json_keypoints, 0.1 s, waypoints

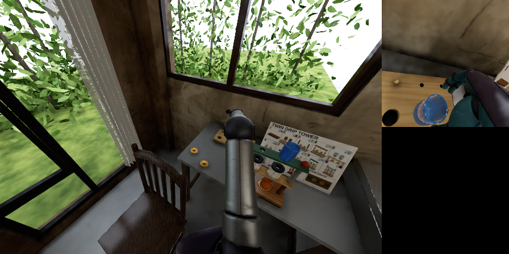R 675 -322 909, 0 0 -100, 31 -95 0, 69, tips 15 5 124, 24 89 125, 6 89 125, -10 40 66, -21 39 59. Base. Camera 28 141 1529, 78 -11 -62, -14 -99 0
{"arm": {"points": [674.5, -322.4, 1028.8, 661.0, -279.8, 908.8, 688.8, -364.6, 908.8], "thumb": [14.6, 4.6, 124.2], "index": [24.0, 89.0, 125.3], "middle": [6.3, 88.7, 125.1], "ring": [-9.7, 40.0, 65.9], "little": [-21.0, 39.5, 59.2]}, "base": [0.0, 0.0, 0.000]}

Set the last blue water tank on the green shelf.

{"arm": {"points": [674.9, -322.4, 993.3, 661.2, -279.5, 873.4, 689.2, -364.9, 873.3], "thumb": [14.7, 4.2, 124.2], "middle": [6.2, 89.1, 125.1], "ring": [-9.7, 40.1, 65.4], "little": [-21.4, 40.2, 58.1]}, "base": [0.4, -0.4, 0.000]}
